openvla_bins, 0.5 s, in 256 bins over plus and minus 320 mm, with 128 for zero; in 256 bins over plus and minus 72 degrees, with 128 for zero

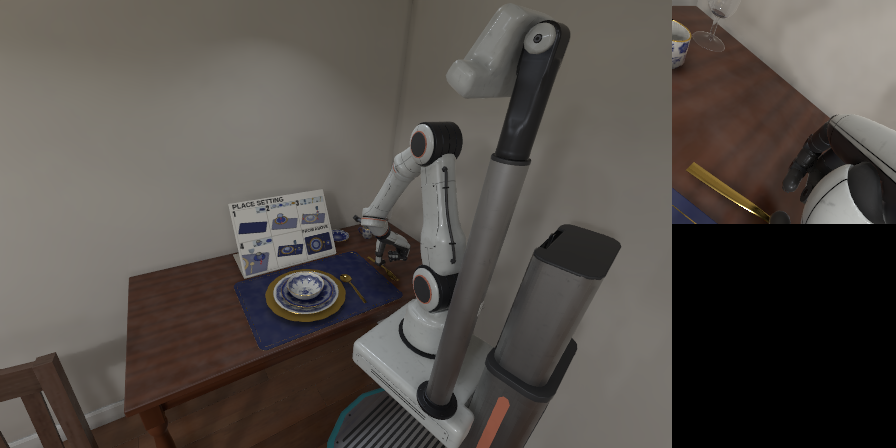R 218 169 1309, -6 89 46, 82 -22 53, 12, tips 24 43 154, 25 91 157, 8 61 105, -14 57 94, -31 55 84. Base. Camera 770, 4 -89 -46

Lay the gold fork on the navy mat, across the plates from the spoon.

127 130 128 128 129 129 22 128 128 128 128 128 128 128 128 128 128 128 128 128 128 128 128 128 128
